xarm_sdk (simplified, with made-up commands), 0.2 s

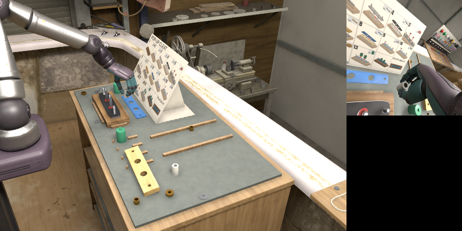R 494 155 159, 0 0 -100, 89 -45 0, 15, tips 15 32 124, 21 62 125, 4 62 125, -12 56 122, -28 59 109. Base. Camera 152 -1052 792, 36 77 -52, 91 -42 0
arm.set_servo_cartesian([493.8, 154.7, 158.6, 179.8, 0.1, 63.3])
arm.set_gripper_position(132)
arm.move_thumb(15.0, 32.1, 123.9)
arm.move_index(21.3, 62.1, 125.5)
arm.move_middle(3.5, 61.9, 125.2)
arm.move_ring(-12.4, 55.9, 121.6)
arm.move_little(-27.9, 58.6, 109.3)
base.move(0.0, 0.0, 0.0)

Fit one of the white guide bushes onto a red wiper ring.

arm.set_servo_cartesian([464.0, 231.7, 163.0, 179.8, 0.2, 56.3])
arm.set_gripper_position(0)
arm.move_thumb(15.5, 42.0, 121.0)
arm.move_index(20.9, 55.6, 123.6)
arm.move_middle(3.9, 58.3, 123.3)
arm.move_ring(-12.4, 56.3, 121.6)
arm.move_little(-27.1, 59.4, 109.3)
